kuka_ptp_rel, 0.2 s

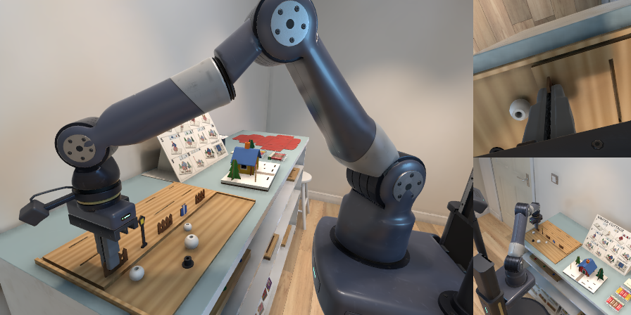R joints -27 50 65 0 64 125, 552 251 43, 0 -1 -100, 99 -13 0, 3. Torso joints 490. Base. Camera 244 523 356, 25 -92 -30, -96 -27 3

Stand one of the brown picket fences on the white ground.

PTP_REL {A1 -0.07, A2 -0.39, A3 -0.05, A4 0.00, A5 0.43, A6 0.07}
GRIP(0.2)
